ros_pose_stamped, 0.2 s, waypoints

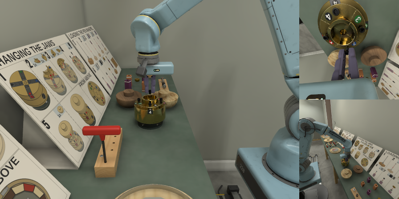R 481 -169 106, 0 0 -100, 100 -1 0, 8. Camera 493 474 350, -2 -92 -40, -100 3 -1
pose: {position: {x: 0.4812, y: -0.1694, z: 0.1064}, orientation: {x: 0.712, y: 0.702, z: -0.001, w: 0.002}}
gripper: {position: 0.0081}

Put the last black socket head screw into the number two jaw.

pose: {position: {x: 0.4821, y: -0.1679, z: 0.1039}, orientation: {x: 0.711, y: 0.703, z: -0.001, w: 0.002}}
gripper: {position: 0.0000}
